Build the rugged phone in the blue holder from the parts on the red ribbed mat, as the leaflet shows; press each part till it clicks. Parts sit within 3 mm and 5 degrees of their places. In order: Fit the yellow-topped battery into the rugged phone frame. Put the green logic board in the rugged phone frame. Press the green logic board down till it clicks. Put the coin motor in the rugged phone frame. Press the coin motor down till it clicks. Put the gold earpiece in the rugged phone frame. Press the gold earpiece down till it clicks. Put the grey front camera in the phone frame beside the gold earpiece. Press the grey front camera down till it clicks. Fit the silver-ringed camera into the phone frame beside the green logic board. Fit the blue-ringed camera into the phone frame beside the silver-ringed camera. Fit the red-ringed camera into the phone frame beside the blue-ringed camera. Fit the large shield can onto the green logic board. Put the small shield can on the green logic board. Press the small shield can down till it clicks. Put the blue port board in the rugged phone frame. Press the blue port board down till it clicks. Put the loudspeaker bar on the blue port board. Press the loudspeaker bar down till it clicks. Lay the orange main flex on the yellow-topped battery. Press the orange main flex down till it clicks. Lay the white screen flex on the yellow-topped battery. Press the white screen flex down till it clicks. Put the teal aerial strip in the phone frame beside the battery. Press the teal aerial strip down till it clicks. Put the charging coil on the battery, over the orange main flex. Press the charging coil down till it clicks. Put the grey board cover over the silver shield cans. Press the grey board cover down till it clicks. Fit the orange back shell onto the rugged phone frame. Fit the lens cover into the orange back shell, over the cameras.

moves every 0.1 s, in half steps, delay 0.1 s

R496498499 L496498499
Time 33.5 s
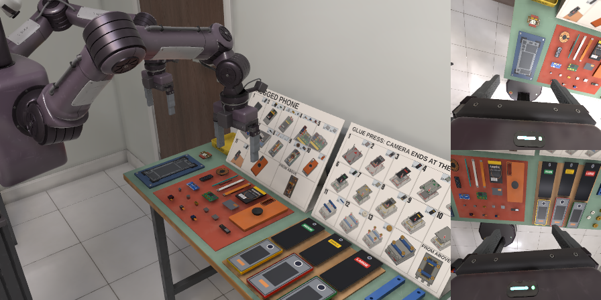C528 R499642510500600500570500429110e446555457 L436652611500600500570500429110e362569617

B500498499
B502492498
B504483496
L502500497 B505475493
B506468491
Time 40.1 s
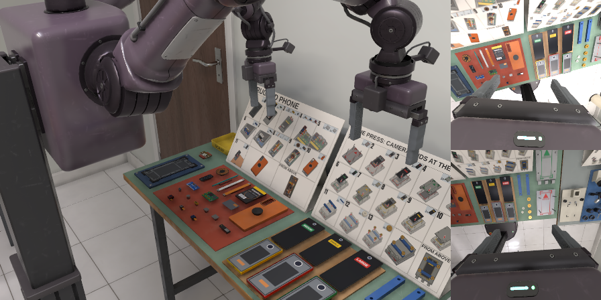C528 R564602432500600500558500418110e503514389 L517626535504598483528483406110e444540569

L493550467480536482500e486562532
L491550466480536480500e481566533
L489550466480534475500e476572530
L489546466481532471500e468576534
L489544469483530467500e464580529
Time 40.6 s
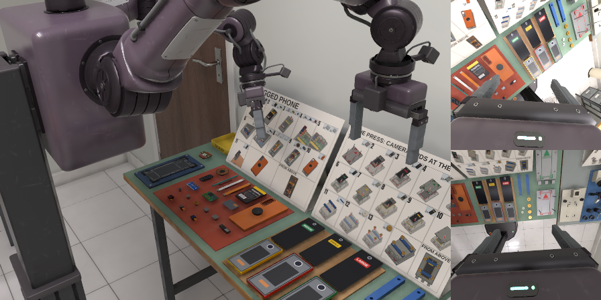C528 R564602432500600500558500418110e503514389 L516641525514592462490464407110e439557578

L490542472485528464500e456580524
L492536471487526461500e455580518
L496528469491522458500e455576511
L502520463496518459500e458578502
L514506457498512456500e464576493
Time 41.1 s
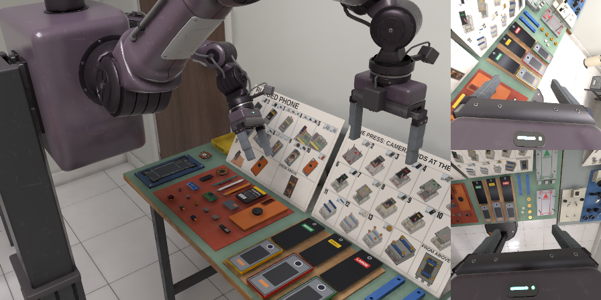C528 R564602433500600500558500418110e503515389 L515651517533578447454465418110e426579584

L524494449498508456500e467576485
L533476445500502457500e476578475
L542460444500494457500e480580465
L544448450499486461500e482582457
L545440465499480466500e482580450
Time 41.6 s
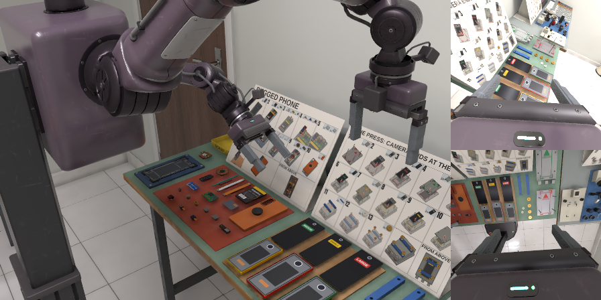C528 R564602432500600500558500418110e503514389 L523647504558561446442485420110e418600579

L542438487498474470500e478578443
L536444511496468476500e471574438
L526456536496462483500e468568436
L515470558498460492500e464562431
L501486575500458500500e460556429
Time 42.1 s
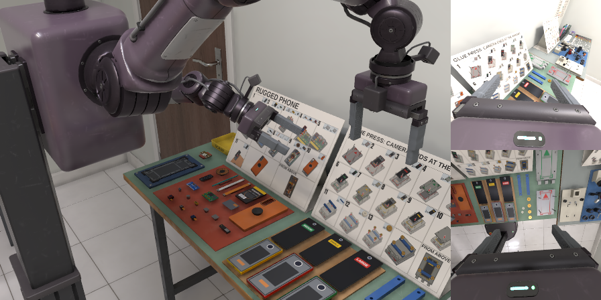C528 R564602432500600500558500418110e503514389 L535631505585543468467496406110e411621564

L488504588500456507500e457550427
L473522597498458513500e454544427
L456538600497460519500e453536429
L440554599498460525500e453528429
L426564592498462529500e453520429
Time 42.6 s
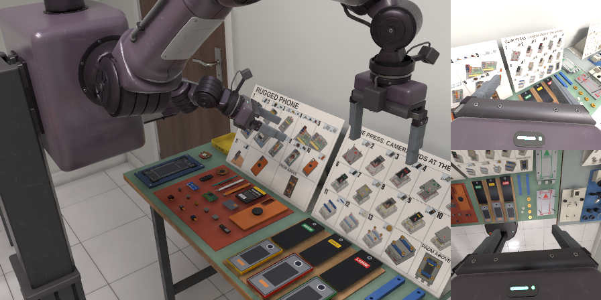C528 R564602432500600500558500418110e503514390 L528637530584554502506494400110e398634544

L412570584495466533500e455514433
L402574574493470533500e458508439
R497498501 L395574563492472535500e459504445
L390572552492474535500e462498449
L388566540490478534500e464496453
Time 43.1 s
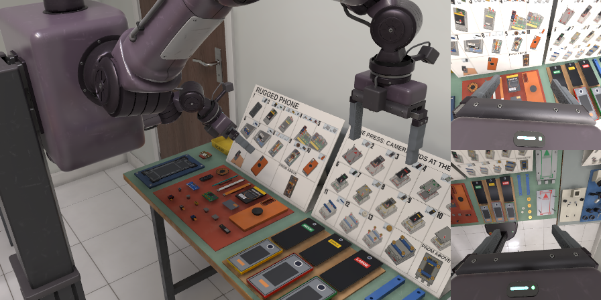C528 R564602432500600500558500418110e503514390 L501658551559578519537495407110e384638524

L390560529488482533500e469494460
L395554522490484530500e471492467
L402546515490486527500
L412538507489488524500
L424528503491490521500
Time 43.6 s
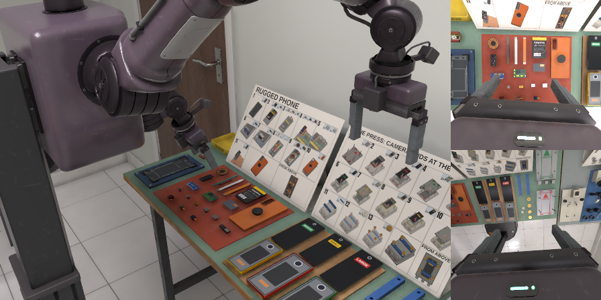C528 R564602432500600500558500418110e503514390 L472674557531594517552498415110e374636510

L434522502492492516500
L447518501494494513500
L462512499496496509500
L476508501498496506500
L487504501498498503500
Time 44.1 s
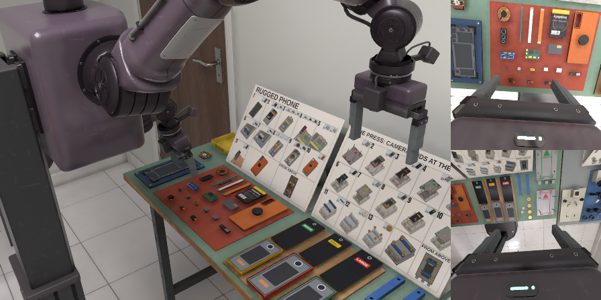C528 R564602432500600500558500418110e503514390 L458679557518598513558500418110e370633505

L496500499
L498498499
hold
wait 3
L496498502
hold
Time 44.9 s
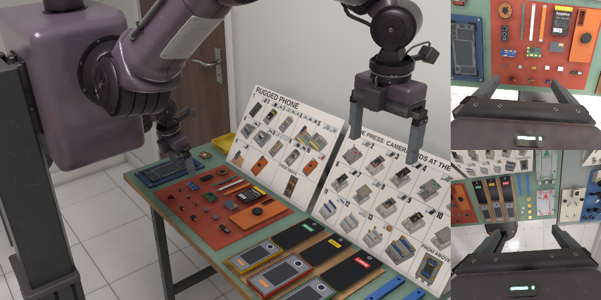C528 R564602432500600500558500418110e503514390 L457679557517598512558500419110e370633504

hold
hold
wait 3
L512508500499500502460
L532516502498500503460
L554526504497500505460
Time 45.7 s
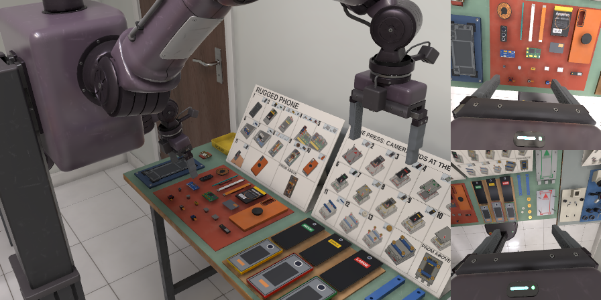C528 R564602432500600500558500418110e503514390 L459680557516598511558500419110e371634505

L572536506496498507500
L581540507495498508500
L584540507493500507467
L584540507494500506500
L585538505494500506500
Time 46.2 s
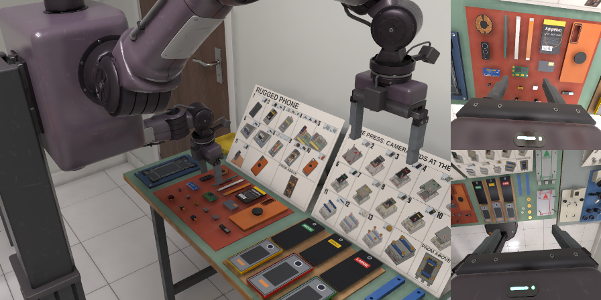C528 R564602433500600500558500418110e503514390 L480691560508599506559500419068e390639518

L584538507494500506500
L582538506496500507500
L575536506496500507500
L563530505495500504500
L541518503496500502500
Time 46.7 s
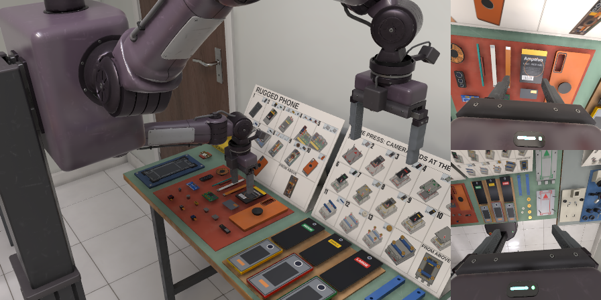C528 R564602433500600500558500418110e503514390 L503702561501600501559500419068e417635527

L521508501
L507502500
hold
hold
hold
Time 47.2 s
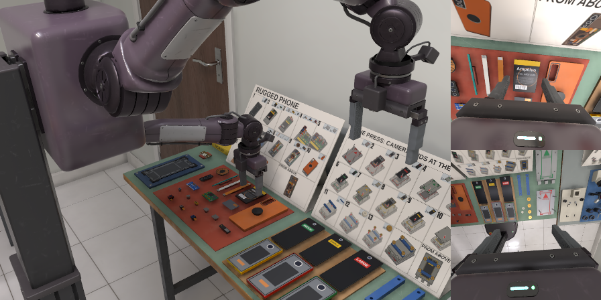C528 R564602432500600500558500418110e503514389 L508704562500600500559500419068e425631529

hold
hold
hold
hold
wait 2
L497508501
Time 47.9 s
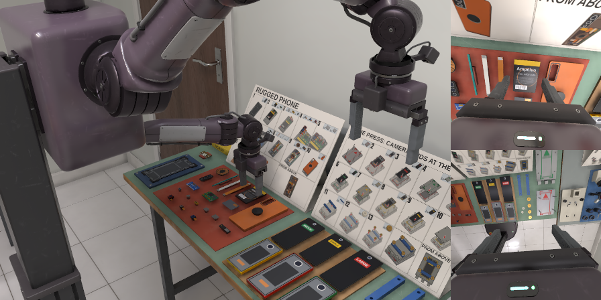C528 R564602432500600500558500418110e503514390 L508704562500600500559500419068e425631529

L496518502
L497518501500500500500
L497512501
L497508501
L497506501
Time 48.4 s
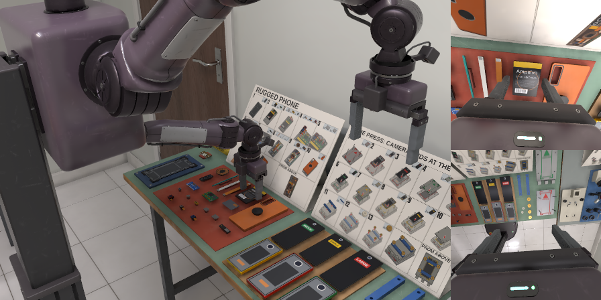C528 R564602433500600500558500418110e503514390 L508708562500600500559500419068e426631529

hold
hold
L496498499500500500479
hold
hold
hold
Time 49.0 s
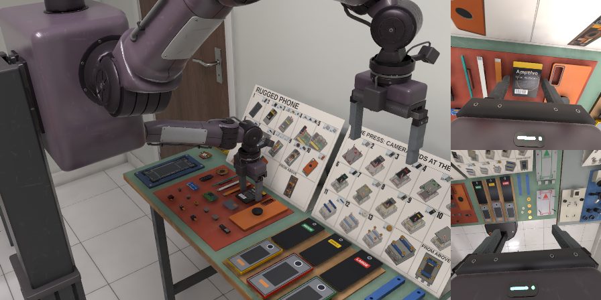C528 R564602432500600500558500418110e503514390 L508709562500600500559500419068e426631529

hold
hold
hold
L497490501
L494478501
L480470513
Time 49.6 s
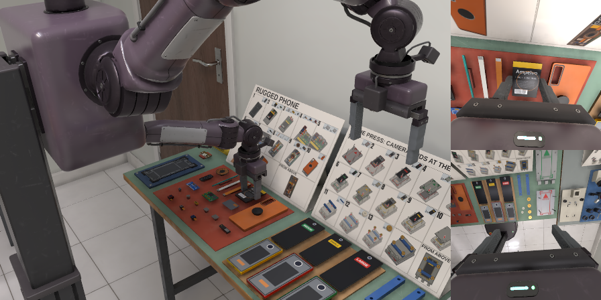C528 R564602432500600500558500418110e503514390 L508708562500600500559500419057e426631529

L459470526
L433480540
L415492554
L407498559
L407498559
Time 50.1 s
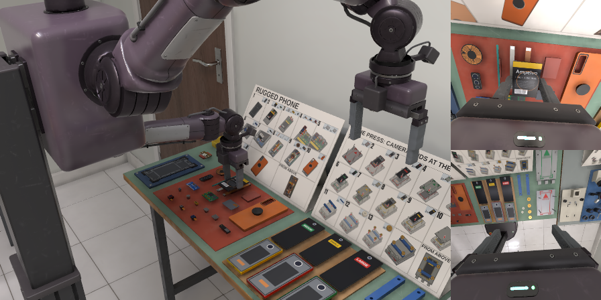C528 R564602432500600500558500418110e503514390 L492702572500600500559500419057e414635528

L410500558
L409500560
L408498557
L408498557
L407500559
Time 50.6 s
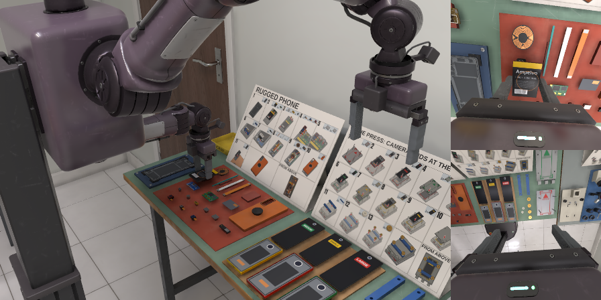C528 R564602432500600500558500418110e503514390 L469702586500600500559500419057e402638525

L407500559
L410502558
L414504556
L422508550
L435508541
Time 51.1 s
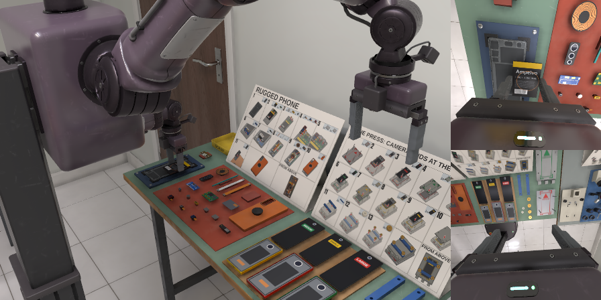C528 R564602433500600500558500418110e503514390 L444703602500600500559500419057e398638525

L456508527
L474504514
hold
L494500501
hold
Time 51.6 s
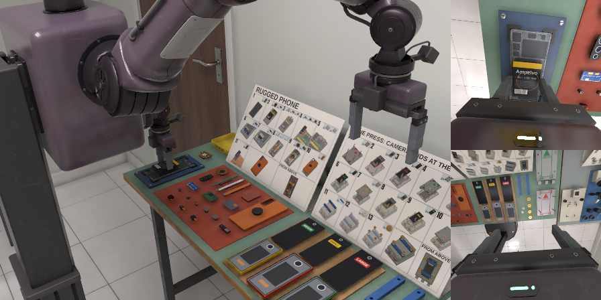C528 R564602433500600500558500418110e503514390 L434705609500600500559500419057e396638527

hold
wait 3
L501502498
L503508499500502500500
L502510501
L502510501
